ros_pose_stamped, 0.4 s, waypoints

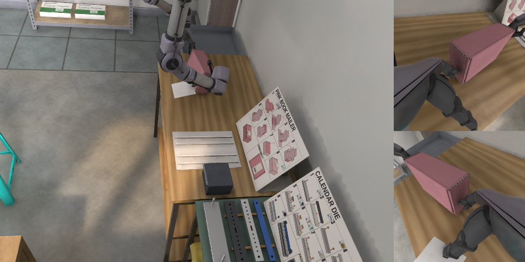R 215 -86 910, -60 40 -70, 80 40 -45, 96, tips 15 -7 123, 26 108 124, 5 106 125, -11 40 66, -27 38 59. L 208 217 911, -57 -43 -70, -82 36 45, 96, tips 15 12 123, 26 -107 124, 5 -106 125, -16 -107 122, -40 -101 104. Base. Camera -370 -1325 2039, 30 61 -73, 94 -30 14
right_pose: {position: {x: 0.2149, y: -0.0857, z: 0.9101}, orientation: {x: -0.546, y: -0.742, z: 0.017, w: 0.390}}
right_gripper: {position: 0.0960}
right_thumb: {thumb_x: 0.0152, thumb_y: -0.0072, thumb_z: 0.1233}
right_index: {index_x: 0.0262, index_y: 0.1077, index_z: 0.1236}
right_middle: {middle_x: 0.0050, middle_y: 0.1064, middle_z: 0.1253}
right_ring: {ring_x: -0.0113, ring_y: 0.0402, ring_z: 0.0659}
right_little: {little_x: -0.0271, little_y: 0.0378, little_z: 0.0590}
left_pose: {position: {x: 0.2079, y: 0.2170, z: 0.9112}, orientation: {x: 0.565, y: -0.727, z: -0.005, w: 0.390}}
left_gripper: {position: 0.0960}
left_thumb: {thumb_x: 0.0154, thumb_y: 0.0119, thumb_z: 0.1232}
left_index: {index_x: 0.0260, index_y: -0.1066, index_z: 0.1240}
left_middle: {middle_x: 0.0050, middle_y: -0.1061, middle_z: 0.1253}
left_ring: {ring_x: -0.0161, ring_y: -0.1066, ring_z: 0.1218}
left_little: {little_x: -0.0395, little_y: -0.1011, little_z: 0.1037}
base: {forward: 0.0000, left: 0.0000, turn_left: 0.000}

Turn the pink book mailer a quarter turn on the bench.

right_pose: {position: {x: 0.2335, y: -0.0791, z: 0.9130}, orientation: {x: -0.534, y: -0.748, z: 0.011, w: 0.394}}
right_thumb: {thumb_x: 0.0162, thumb_y: -0.0072, thumb_z: 0.1233}
right_index: {index_x: 0.0267, index_y: 0.1149, index_z: 0.1203}
right_middle: {middle_x: 0.0050, middle_y: 0.1059, middle_z: 0.1252}
right_ring: {ring_x: -0.0115, ring_y: 0.0397, ring_z: 0.0653}
right_little: {little_x: -0.0274, little_y: 0.0378, little_z: 0.0591}
left_pose: {position: {x: 0.2271, y: 0.2107, z: 0.9132}, orientation: {x: 0.553, y: -0.734, z: -0.001, w: 0.395}}
left_index: {index_x: 0.0271, index_y: -0.1137, index_z: 0.1209}
left_middle: {middle_x: 0.0050, middle_y: -0.1065, middle_z: 0.1247}
left_ring: {ring_x: -0.0158, ring_y: -0.1062, ring_z: 0.1221}
left_little: {little_x: -0.0400, little_y: -0.1025, little_z: 0.1033}
base: {forward: 0.0001, left: 0.0000, turn_left: 0.000}
